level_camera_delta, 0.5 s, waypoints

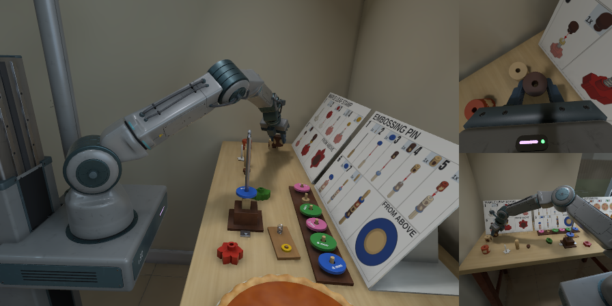R 227 345 1142, 33 80 50, 84 0 -55, 43. Camera 409, 1 34 94, 100 -3 0

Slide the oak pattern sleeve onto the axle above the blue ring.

R456401347491559517490
